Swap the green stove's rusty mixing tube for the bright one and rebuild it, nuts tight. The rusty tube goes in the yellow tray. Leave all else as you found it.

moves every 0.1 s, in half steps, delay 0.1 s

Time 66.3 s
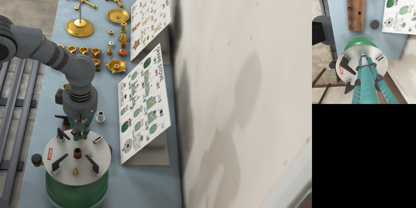C549 R483779445500600500568501574016e436671431

R500438502
R500412506500504500500
R502406518500512500500
R517436558500526500500
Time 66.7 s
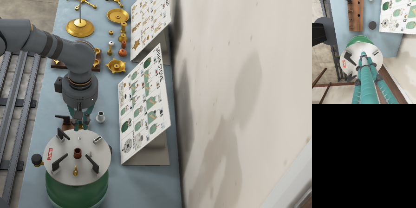C549 R483761448501600500571499571016e429668431

R531480597500538502500
R535530607499548502500
R530570594500556500500
R522592571501560498500
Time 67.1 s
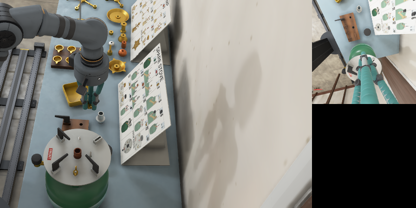C549 R490766468499600499591501542016e440672445

R518602553501562498500
R513606542504562499500
R511602536503560497500
R510598531501558498500
